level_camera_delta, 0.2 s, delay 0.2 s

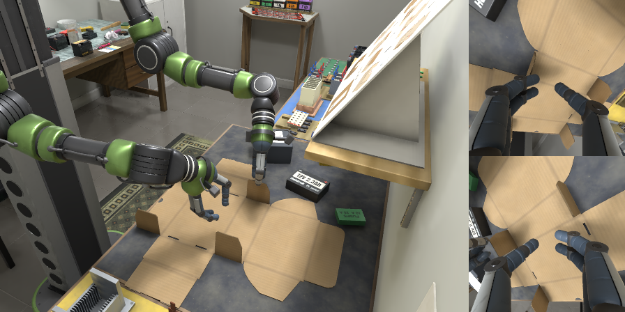R -26 587 627, 38 92 11, -69 36 -62, 25, tips 0 -21 145, 12 21 147, -12 20 147. L 82 577 743, -2 98 -19, -7 -19 -98, 24, tips 0 21 146, 12 -20 146, -12 -20 147. Base. Camera 691, 1 57 82, 100 -3 0

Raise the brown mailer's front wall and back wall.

R412491504469481483501t500500500i500500500m500500500 L513497515519533502501t500501500i500499501m500500500
